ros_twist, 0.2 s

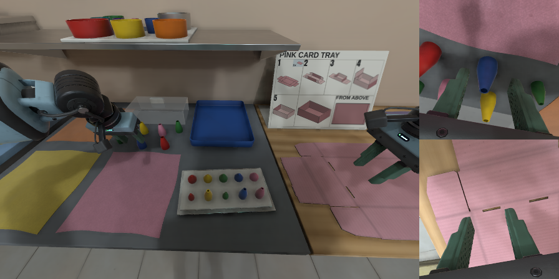R 412 -367 112, 1 1 -100, 100 1 1, 38. L 545 269 66, 35 0 -94, -2 100 -1, 46. Base. Head 2 44. Camera 216 2 392, 72 2 -70, 3 -100 0

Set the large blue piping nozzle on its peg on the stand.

right_twist: {linear: {x: 0.000, y: 0.000, z: 0.000}, angular: {x: 0.00, y: 0.00, z: 0.00}}
right_gripper: {position: 0.038}
left_twist: {linear: {x: 0.042, y: 0.001, z: -0.060}, angular: {x: 0.00, y: 0.00, z: 0.00}}
left_gripper: {position: 0.045}
cmd_vel: {linear: {x: 0.000, y: 0.000}, angular: {z: 0.00}}
head: {pan: 0.00, tilt: 0.00}
